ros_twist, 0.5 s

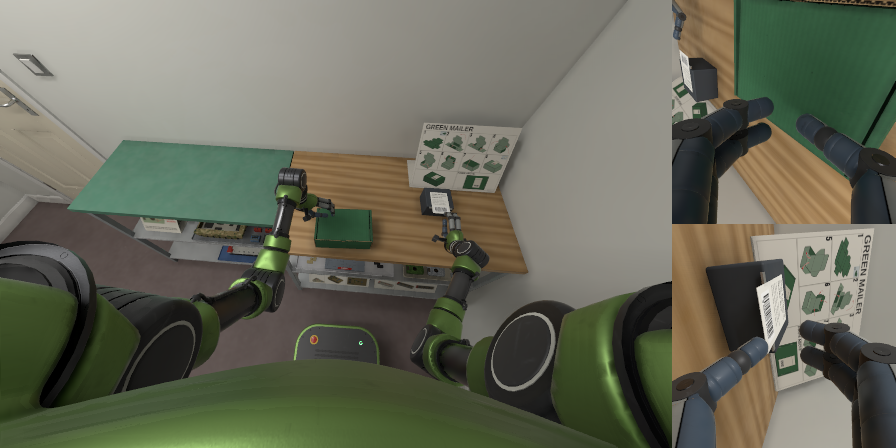R 605 -423 907, 98 -3 -19, 19 0 98, 25, tips 0 -22 145, 12 21 147, -12 20 147. L 580 66 942, 8 -70 -71, -8 70 -71, 18, tips 0 18 144, 12 -17 146, -12 -17 146. Base. Camera 100 4 1702, 49 3 -87, 7 -100 0

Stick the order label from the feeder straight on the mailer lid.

right_twist: {linear: {x: 0.086, y: -0.002, z: -0.048}, angular: {x: -0.01, y: -0.31, z: 0.00}}
right_gripper: {position: 0.015}
right_thumb: {thumb_x: 0.000, thumb_y: 0.008, thumb_z: 0.000}
right_index: {index_x: 0.000, index_y: -0.012, index_z: 0.001}
right_middle: {middle_x: 0.000, middle_y: -0.011, middle_z: 0.000}
left_twist: {linear: {x: 0.000, y: 0.000, z: 0.000}, angular: {x: 0.00, y: 0.00, z: 0.00}}
left_gripper: {position: 0.025}
left_thumb: {thumb_x: 0.000, thumb_y: 0.000, thumb_z: 0.000}
left_index: {index_x: 0.000, index_y: 0.000, index_z: 0.000}
left_middle: {middle_x: 0.000, middle_y: 0.000, middle_z: 0.000}
cmd_vel: {linear: {x: 0.000, y: 0.000}, angular: {z: 0.000}}
